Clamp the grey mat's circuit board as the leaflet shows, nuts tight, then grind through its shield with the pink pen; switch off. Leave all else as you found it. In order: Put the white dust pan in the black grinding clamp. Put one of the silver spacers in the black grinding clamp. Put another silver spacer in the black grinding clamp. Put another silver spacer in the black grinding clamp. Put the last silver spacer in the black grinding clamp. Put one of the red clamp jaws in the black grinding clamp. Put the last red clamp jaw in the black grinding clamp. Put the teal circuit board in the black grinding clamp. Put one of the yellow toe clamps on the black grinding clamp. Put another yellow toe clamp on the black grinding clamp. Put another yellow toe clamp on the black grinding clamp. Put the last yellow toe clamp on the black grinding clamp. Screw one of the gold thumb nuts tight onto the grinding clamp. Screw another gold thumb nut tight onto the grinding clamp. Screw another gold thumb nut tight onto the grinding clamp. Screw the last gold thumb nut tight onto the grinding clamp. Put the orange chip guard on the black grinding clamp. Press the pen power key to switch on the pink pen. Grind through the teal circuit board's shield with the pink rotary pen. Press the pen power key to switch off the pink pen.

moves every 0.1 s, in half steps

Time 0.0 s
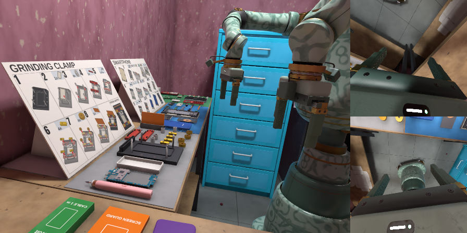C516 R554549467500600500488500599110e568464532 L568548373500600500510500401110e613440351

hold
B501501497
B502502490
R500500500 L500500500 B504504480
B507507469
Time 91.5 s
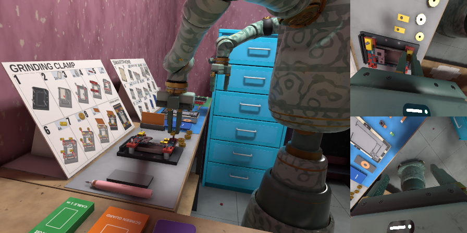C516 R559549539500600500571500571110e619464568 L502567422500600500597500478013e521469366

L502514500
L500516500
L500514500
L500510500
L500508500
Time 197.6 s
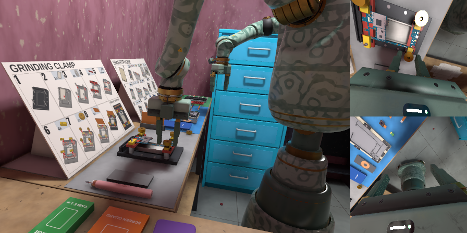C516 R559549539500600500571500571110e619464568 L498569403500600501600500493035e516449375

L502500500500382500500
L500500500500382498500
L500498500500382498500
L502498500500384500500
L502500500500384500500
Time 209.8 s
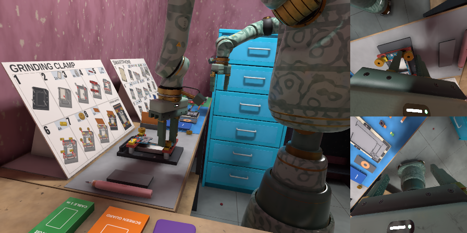C516 R559549539500600500571500571110e619464568 L498569403500600501434501425035e510444389

hold
L502500500
hold
hold
hold
L502498498500452500500
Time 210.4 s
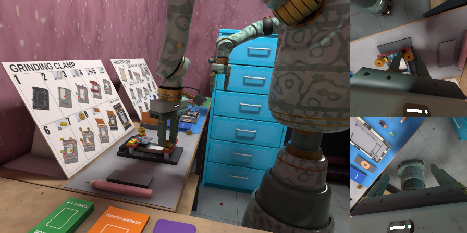C516 R559549539500600500571500571110e619464568 L498569403500600501437501422035e509444389

L502498498500402500500
L500500500500384500500
L502500500500384498500
L502500500502384498500
L500500500502384500500
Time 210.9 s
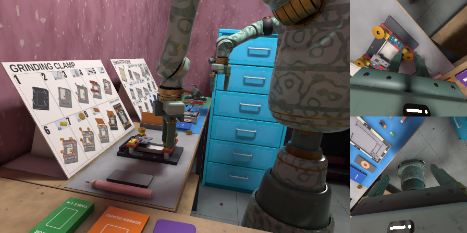C516 R559549539500600500571500571110e619464568 L498569402500600502539501408035e513446381

L500500500500382500500
L500500500500382498500
L502500500500384498500
L502498500500384500500
L500498500500384500500
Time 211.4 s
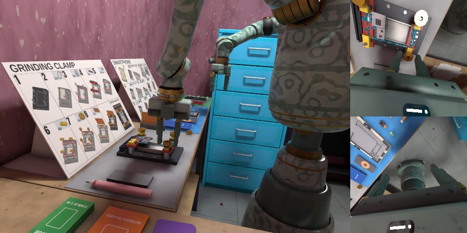C516 R559549539500600500571500571110e619464568 L498569403500600501600500493035e516449375

L500500500500384500500
L502500498500382498500
L502498500500382498500
L500500500500382500500
L500500500500384500500
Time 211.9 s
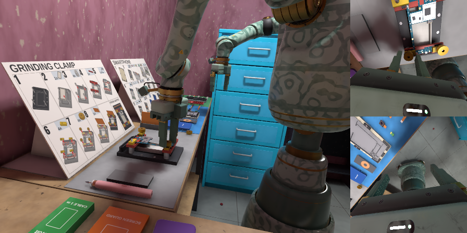C516 R559549539500600500571500571110e619464568 L498569403500600501551499586035e518452371

L500498500500384500500
L502498500500382498500
L502500500500382498500
L500500500500384500500
L500500498500384500500
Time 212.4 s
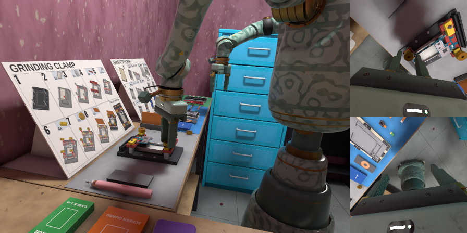C516 R559549539500600500571500571110e619464568 L498569402500600501447499585035e520453369

L500500500500384500500
L500498500500382498500
L502498500500386498500
L502500500500408500500
L502500500500434500500
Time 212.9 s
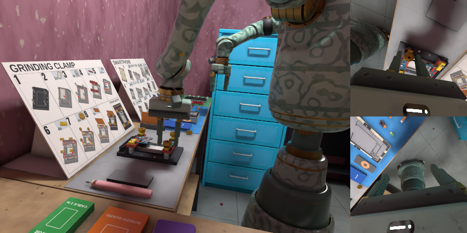C516 R559549539500600500571500571110e619464568 L498569402500600501400500504035e521455367

L500498500500464500500
L500500500500488500481
hold
hold
hold
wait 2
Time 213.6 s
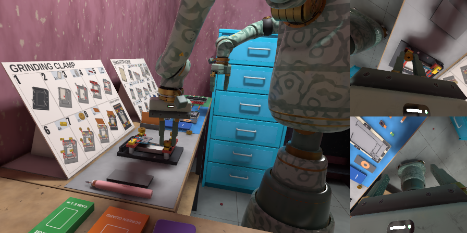C516 R559549539500600500571500571110e619464568 L498569402500600501400500494023e521455367

L502498500500548500490
L502498500500598500500
L502498500500616500500
L502498500500616502500
L502498500500616502500
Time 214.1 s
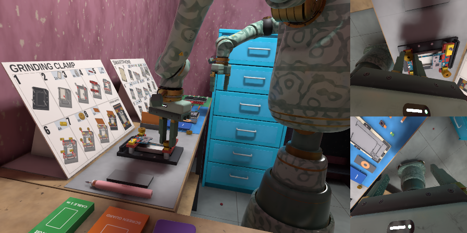C516 R559549539500600500571500571110e619464568 L498569403500600501426499567022e520454368

L502498500500616502500
L502498500500618502500
L502498500500618502500
L502498500500618502500e491486515
L502498500500618502500
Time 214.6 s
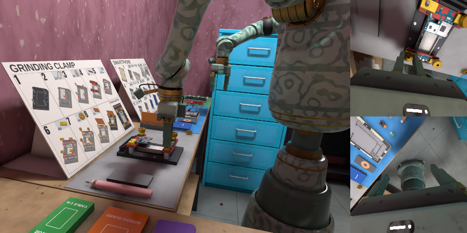C516 R559549539500600500571500571110e619464568 L498569403500600501526499597022e519452370

L502498500500616502500
L502498500500616502500
L502498500500618502500
L502498500500618502500
L502498500498616502500
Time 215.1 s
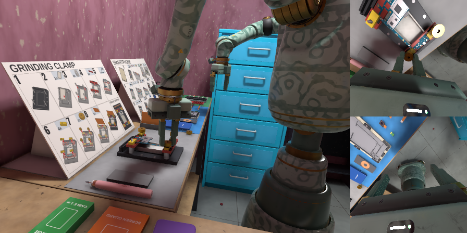C516 R559549539500600500571500571110e619464568 L498569403500600502598500521022e517450373

L502498500498618502500
L502498500500618502500
L502496500500618502500
L502496500500616502500
L502496500500616502500
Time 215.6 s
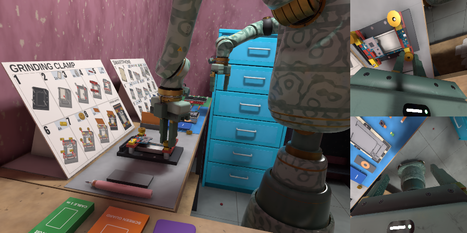C516 R559549539500600500571500571110e619464568 L498569403500600502563501422022e514448378

L502496500500618502500
L502496500500618502500e484486533
L500496500498616502500
L500496500498612502500
L500496500500592502500
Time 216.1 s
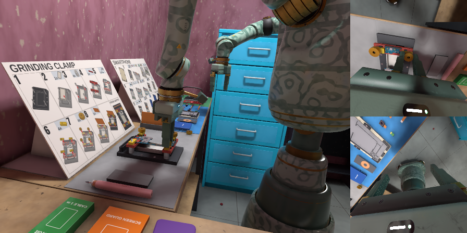C516 R559549539500600500571500571110e619464568 L498570402500600502461501408022e511445386

L502496500500568502500
L500496500500538500500
L500496500500512500513
hold
hold
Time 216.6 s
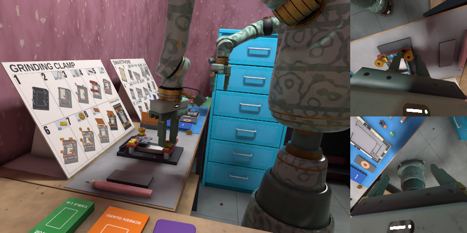C516 R559549539500600500571500571110e619464568 L498569403500600502434501425035e509444389

hold
hold
hold
L502500500500452500500
L502500500500402498500
L502498498500384498500
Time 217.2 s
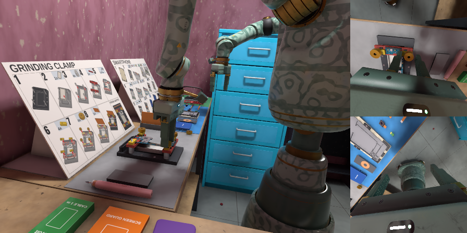C516 R559549539500600500571500571110e619464568 L498569403500600502474502403035e510445386

L502498498500382498500
L502500500500382500500
L500500500500384500500
L500500500500384498500
L500500500502382498500
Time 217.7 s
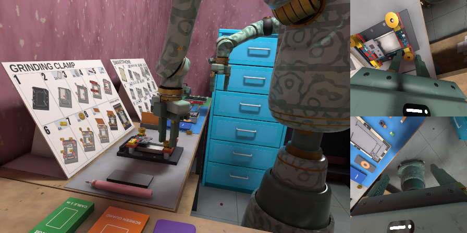C516 R559549539500600500571500571110e619464568 L498569403500600501575501433035e514448378

L502500498500384500500
L502500500500384500500
L500498500500382500500
L500498500500382498500
L502500500500384498500
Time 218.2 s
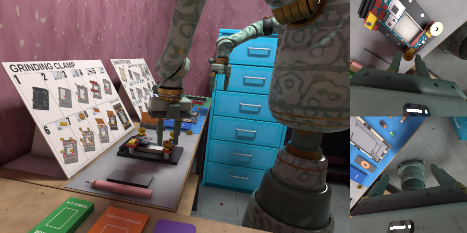C516 R559549539500600500571500571110e619464568 L498569403500600501593499537035e517450373

L500500500500384500500
L500500500500384500500
L502500500500384500500
L500498500500382500500
L500498500500382500500
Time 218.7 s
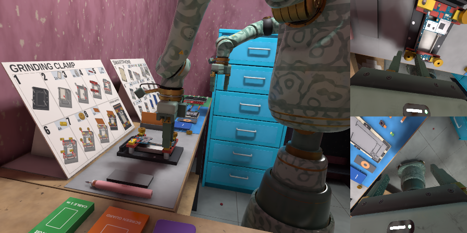C516 R559549539500600500571500571110e619464568 L498569403500600501510499600035e519452370

L500500500500384498500
L502500500502384498500
L502500498500384500500
L500498500500382500500
L500498500500382498500
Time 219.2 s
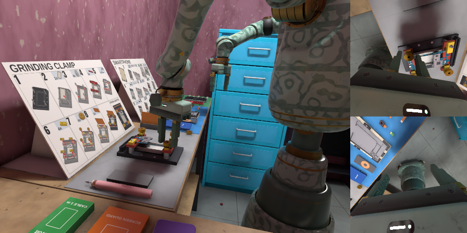C516 R559549539500600500571500571110e619464568 L498569403500600502416499554035e520454368

L502500500500386498500
L502500500500408500500
L502500500500434500500
L500498500500464500500
L500500500500488500480
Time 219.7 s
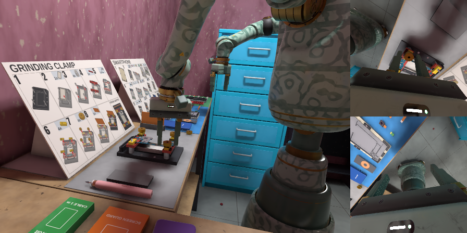C516 R559549539500600500571500571110e619464568 L498569402500600501400500493035e521455367

hold
hold
hold
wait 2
L502498500500550500490
L502498500500598500500
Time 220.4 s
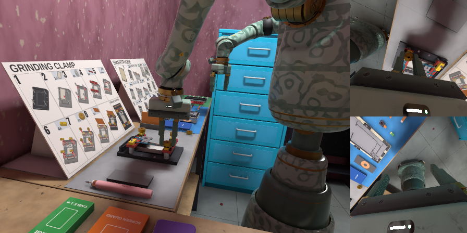C516 R559549539500600500571500571110e619464568 L498569403500600501402499518022e521455367

L502498500500616500500
L502498500500618500500
L502498500500618502500
L502498500500618502500
L502498500500618502500
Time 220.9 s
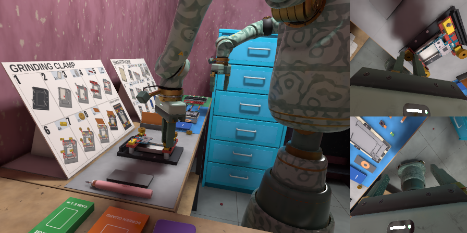C516 R559549539500600500571500571110e619464568 L498569403500600501461499592022e520454369

L502498500500618502500
L502498500500618502500e491486515
L502498500500618502500
L502498500500616502500
L502498500500616502500
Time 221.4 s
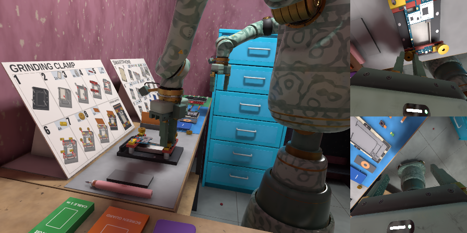C516 R559549539500600500571500571110e619464568 L498569403500600501572499569022e518451372

L502498500500616502500
L502498500500618502500
L502498500498618502500
L502498500498618502500
L502496500500618502500
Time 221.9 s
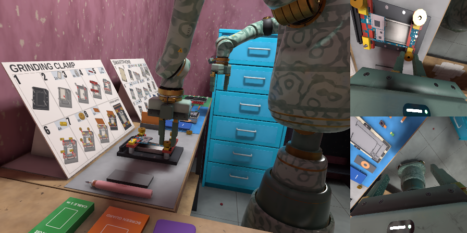C516 R559549539500600500571500571110e619464568 L498569403500600501595501468022e516449375

L502496500500618500500
L502496500498620500500
L502498500500622502490
L502498500500620502490
L500498498500618502500
